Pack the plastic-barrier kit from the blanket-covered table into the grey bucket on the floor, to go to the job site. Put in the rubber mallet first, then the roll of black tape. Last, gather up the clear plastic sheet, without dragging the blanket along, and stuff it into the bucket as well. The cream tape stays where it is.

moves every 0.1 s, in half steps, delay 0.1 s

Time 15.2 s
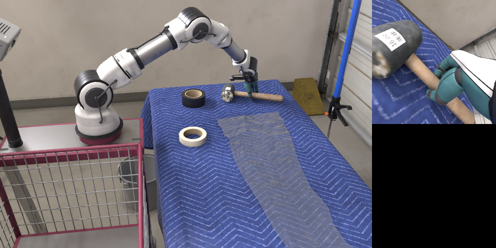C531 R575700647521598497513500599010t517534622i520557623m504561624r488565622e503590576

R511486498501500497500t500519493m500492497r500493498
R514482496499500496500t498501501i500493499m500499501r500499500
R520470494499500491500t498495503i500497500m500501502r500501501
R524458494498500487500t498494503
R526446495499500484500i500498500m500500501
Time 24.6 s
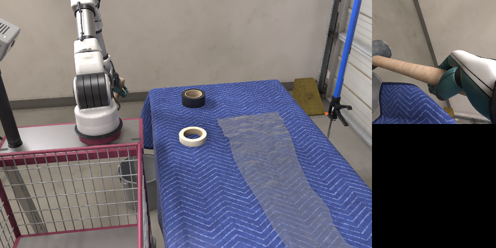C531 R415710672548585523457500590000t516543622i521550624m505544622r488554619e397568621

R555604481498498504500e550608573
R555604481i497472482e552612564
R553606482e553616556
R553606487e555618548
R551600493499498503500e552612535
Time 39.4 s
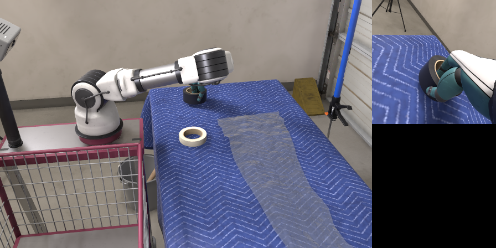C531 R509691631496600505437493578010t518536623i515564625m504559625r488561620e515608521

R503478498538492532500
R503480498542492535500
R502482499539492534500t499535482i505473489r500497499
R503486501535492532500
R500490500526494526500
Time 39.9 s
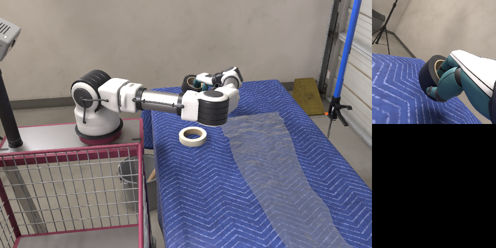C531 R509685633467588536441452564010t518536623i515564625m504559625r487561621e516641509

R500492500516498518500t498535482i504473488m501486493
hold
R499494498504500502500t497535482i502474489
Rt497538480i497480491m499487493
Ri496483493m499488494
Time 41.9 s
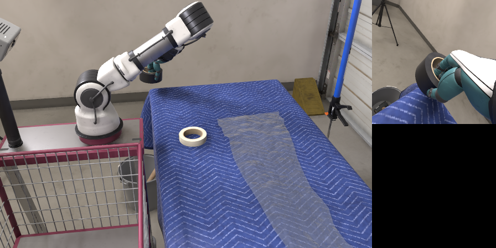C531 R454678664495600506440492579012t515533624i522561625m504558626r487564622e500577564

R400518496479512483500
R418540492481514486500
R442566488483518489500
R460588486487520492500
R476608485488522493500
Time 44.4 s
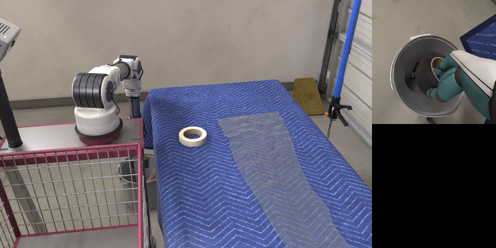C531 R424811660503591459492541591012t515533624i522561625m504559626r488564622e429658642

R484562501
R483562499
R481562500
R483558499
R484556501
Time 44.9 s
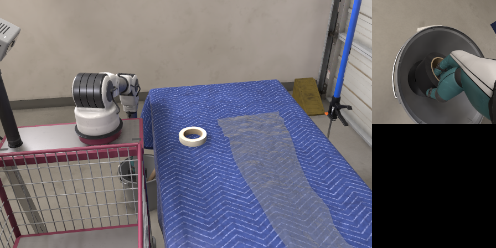C531 R419831661503591459491541591011t516533624i522561625m505558626r488564621e424681635

R486550500
R488536500
R493524500
R494514499
R497504499
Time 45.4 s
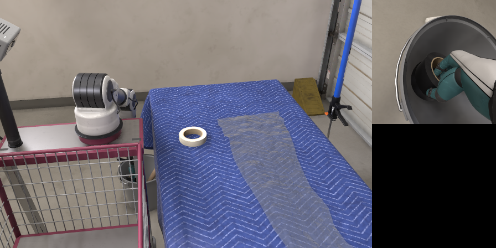C531 R416842661503591459492541591011t516533624i522561625m505558626r488564621e422692629

R498498501502500499500
hold
hold
hold
hold
hold
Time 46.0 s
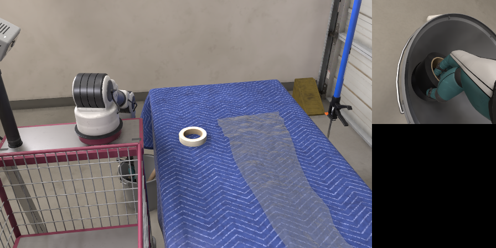C531 R416843661504591460492541591011t516533624i522561625m505558626r488564621e421693628

R501496502
hold
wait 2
Rt501520492i498489496m500493496r500496499
Rt499500500i500499500m500499500r500499500
Rt500498500i501502500m500502500r500502500
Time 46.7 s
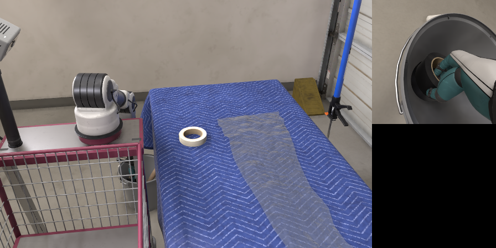C531 R416843661504591460492541591013t516533624i521562625m504559626r488564621e421693628

Rt500496500i501504500m500504500r500505500
Rt500491499i500510499m500511499r500506500
Rt499485499i499515499m500517499r500512499
Rt499488500i499515499m500513500r500512499
Rt499495500i498511499m500506500r499513499
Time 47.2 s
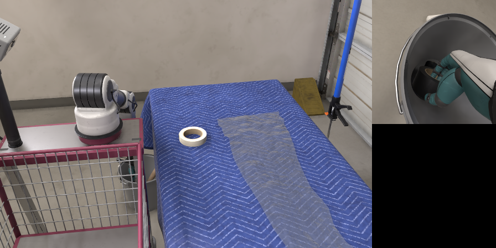C531 R416843661504591460492540591040t515520624i522577625m504573625r488576622e421693628

Ri499499500r499504500
R499498498t500502500i500493501m500499500r500496500
Rr500492501
hold
Rr500497500
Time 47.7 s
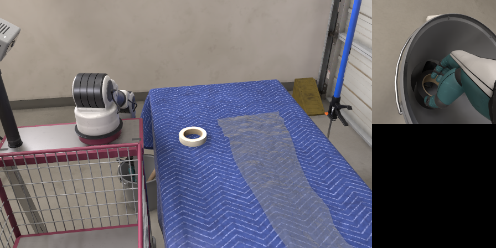C531 R416843661504592460492540591042t515518624i521576626m504575625r488577622e421693628

hold
hold
R502488503t500487500i500512500m500512500r500513500
R507476507503500501500t500485500i500515500m500515500r500516500
R512460514507500500500t500487500
R513446520510500501500
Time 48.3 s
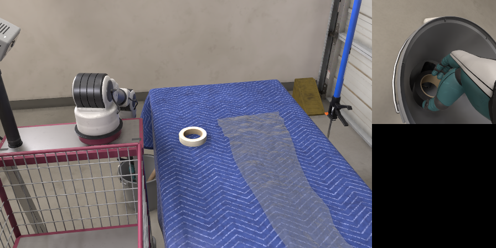C531 R417839663503592462492538592069t515505624i521589626m504589625r488590622e422689631

R518428527512500500500
R522416531513500501500
R525406534514500503500
R522404531514502503500
R519396528513502501500
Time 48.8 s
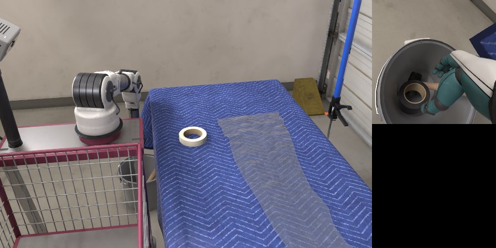C531 R422820670502596473491527596072t515503624i521590626m504590625r488591621e428671638

R515392523512504500500
R511382517510506501500
R504378507507508500500
R501366504507510500500
R497366499506512501500
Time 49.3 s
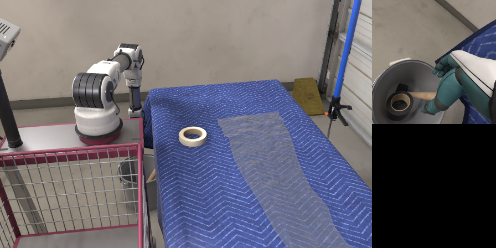C531 R425786675501599483497517599072t515503624i521590626m504590625r488591621e431636644

R496362498506512501500
R494364494504512499500
R495364492504512499500
R497364488504510499500
R500364486506510498500
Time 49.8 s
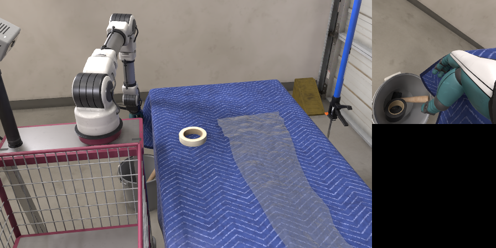C531 R425750674499599489508511599072t515503624i521590626m504590625r488591621e427601639

R501366483506510498500
R502364477504510499500
R502366477504510499500
R500366478504512499500
R501364476504512499500
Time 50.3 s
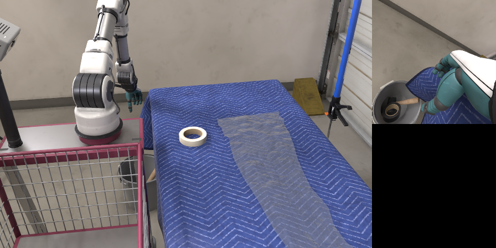C531 R425719670499600495517506598072t515503624i521590626m504590625r488591621e424575627

R505370475506512498500
R514376477506514498500
R530390473503518498500
R551408472502524499500
R575432468502530499500
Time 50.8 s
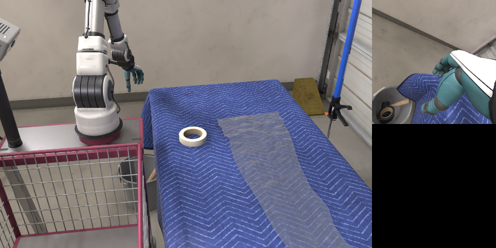C531 R432685663500600500533501594072t515503624i521590626m504590625r488591621e417546598

R594448465502538499500
R610464459499542498500
R613474457499544498500
R595484462499538498500
R567488468499528498500
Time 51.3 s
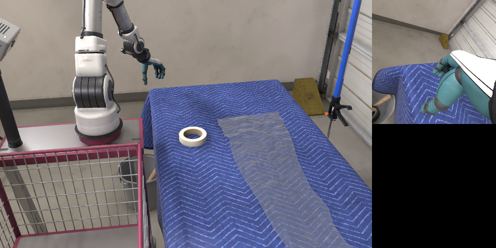C531 R459676652499600500565500576072t515503624i521590626m504590625r488591621e418541590

R536492481
hold
hold
R499498498
hold
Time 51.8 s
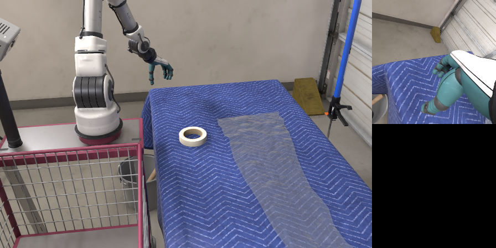C531 R464676650500600500569500572072t515503624i521590626m504590625r488591621e418541590

R502496496502502499500
R517494489502508499500
R538492478500518500500
R577486454500534500500
R605484431500546500500
R616484417500552500500
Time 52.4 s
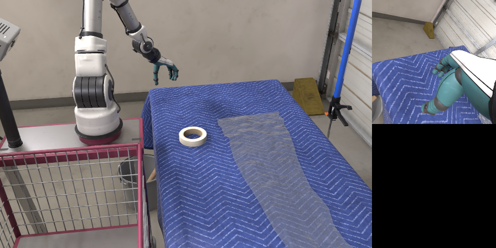C531 R476674643500600500581500558072t515503624i521590626m504590625r488591621e419541590

R608486413500550500500
R599488411499550498500
R595490407499550498500
R593492401499550498500
R589494399499548498500
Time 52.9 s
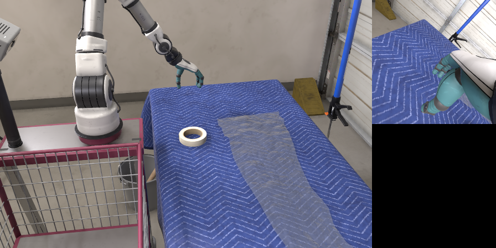C531 R501672623499600500598500520072t515503624i521590626m504590625r488591621e420544594

R586496394499550498500
R582496391499550498500
R578498389499548498500
R577500387499548498500
R573502385497548499500e554570565
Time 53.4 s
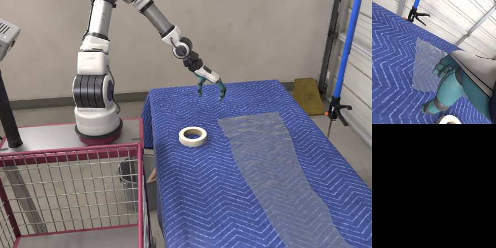C531 R526671592500600500596500471072t515503624i521590626m504590625r488591621e431555607

R570504387497548499500e562580565
R565504388500548500500e574582552
R566506382500550500500e588586543
R564508382499550498500e595592531
R564510382499550498500e603596519
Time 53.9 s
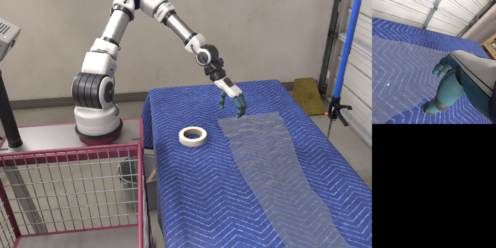C531 R544673561499600500573501432072t515503624i521590626m504590625r488591621e453576619

R562512383499550498500
R560514384499550498500
R559518382499550498500
R558522383500550500500
R550528398500544500500
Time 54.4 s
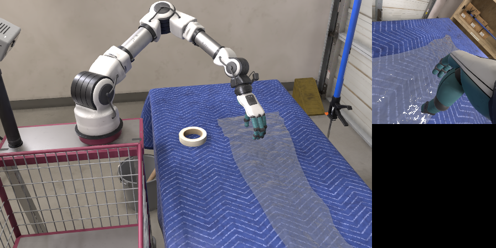C531 R559678533500600500539500408072t515503624i521590626m504590625r488591621e476596616

R539536417500536500500e579584453
R530548437499528498500e560578461
R520554458499518498500
R511552476499510498500
R503546491500504500500
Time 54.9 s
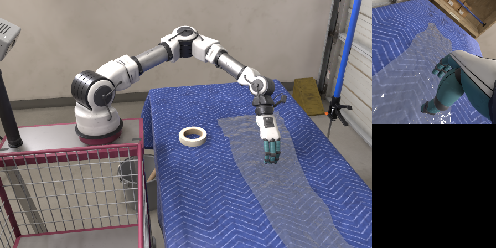C531 R569689513500600500509500400072t515503624i521590626m504590625r488591621e496616604

R499534498
R498522497
R499508498
hold
hold
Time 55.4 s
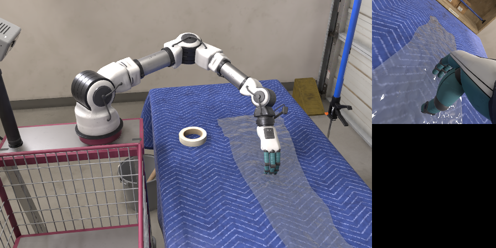C531 R570698512499600500507500400072t515503624i521590626m504590625r488591621e498621603

hold
R497500499
R497504499
R499508498
R499508498
R499508498
R499508498
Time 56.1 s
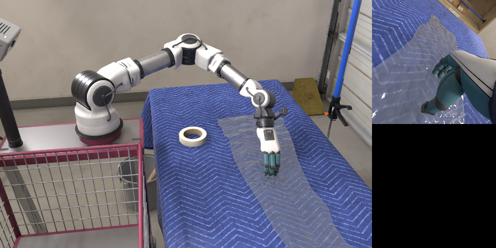C531 R570700512499600500507500400072t515503624i521590626m504590625r488591621e498622603

R498510497
R499496498m500501500
Ri500501500
hold
hold
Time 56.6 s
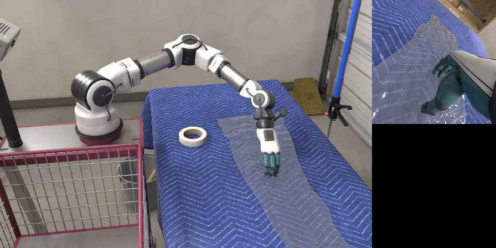C531 R570700512499600500507500400073t515503624i521590626m504591625r488591621e498623603

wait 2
Rt500506500i500496500m500495500r500495500
R498500497
Rt500506500i500496500m500495500r500495500
R497502499t500505500i500496500m500495500r500495500
Rt500505500i500495500m500495500r500495500
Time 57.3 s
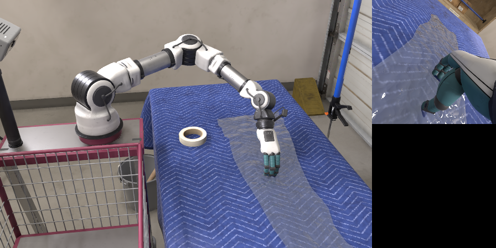C531 R570701512500600500507500400064t515507624i521587625m504586625r488585621e498623603

Rt500505500m500495500r500495500
Rt500505500i500495500m500495500r500495500
Rt500506500i500495500m500495500r500495500
Ri500495500m500495500r500495500
Rt499500500i500495500m500495500r500495500
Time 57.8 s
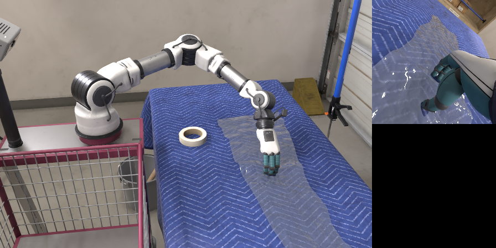C531 R570701512500600500507500400057t515510624i521582625m504581625r488578621e498623603

Rt500499500i500495500m500495500r500495500
Ri500495500m500495500r500495500
Ri500495500m500495500r500495500
Ri500495500m500495500r500495500
Ri500495500m500495500r500495500
